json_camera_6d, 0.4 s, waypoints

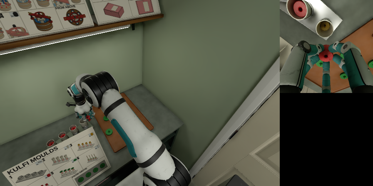R -371 169 948, 0 74 68, 87 -34 37, 30, tips 0 -22 147, 20 -6 146, 13 19 147, -15 19 147, -23 -7 146. Base. Camera 912, 0 -73 -69
{"arm": {"position": [-0.371, 0.169, 0.948], "rotation": [-0.502, -0.585, 0.637, 0.865, -0.341, 0.368], "gripper": 0.030, "thumb": [0.000, -0.022, 0.147], "index": [0.020, -0.006, 0.146], "middle": [0.013, 0.019, 0.147], "ring": [-0.015, 0.019, 0.147], "little": [-0.023, -0.007, 0.146]}, "base": [0.000, 0.000, 0.000]}

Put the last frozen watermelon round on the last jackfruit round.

{"arm": {"position": [-0.422, 0.171, 0.951], "rotation": [-0.536, -0.578, 0.615, 0.844, -0.362, 0.395], "gripper": 0.015, "thumb": [0.000, -0.018, 0.145], "index": [0.017, -0.005, 0.145], "middle": [0.009, 0.014, 0.144], "ring": [-0.010, 0.014, 0.144], "little": [-0.017, -0.005, 0.144]}, "base": [0.000, 0.000, 0.000]}
